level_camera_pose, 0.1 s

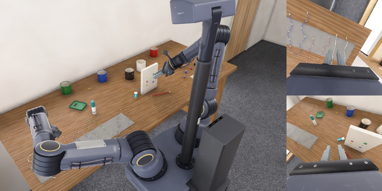R 89 785 1238, -71 69 17, 23 0 97, 24. L -429 899 732, 8 100 -5, -49 0 -87, 16. Base. Camera 1011, 1 61 80, 100 -1 0
R522696559429569517523500597024 L393725433508600495451500413016 B500500500

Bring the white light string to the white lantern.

R522698561431571518525500597024 L390729433502600499443500418016
